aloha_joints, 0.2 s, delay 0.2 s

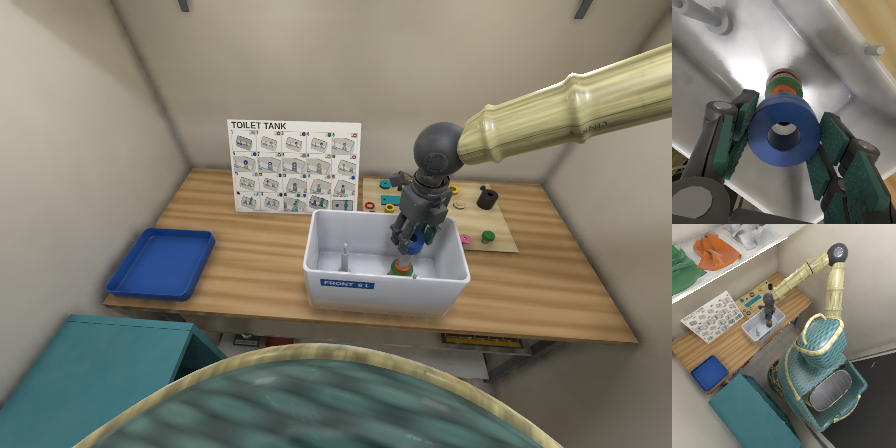R joints 133 27 48 128 113 55 40, 544 -46 213, 0 0 -100, 63 -77 0, 55. Torso joints 679. Base. Camera 126 20 704, 63 17 -75, 26 -97 0
[2.314, 0.467, 0.840, 2.231, 1.965, 0.957, 0.703, 0.49, 0.679, 0.000, 0.000, 0.000]

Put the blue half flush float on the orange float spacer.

[2.304, 0.459, 0.832, 2.232, 1.950, 0.944, 0.713, 0.40, 0.679, 0.000, 0.000, 0.000]
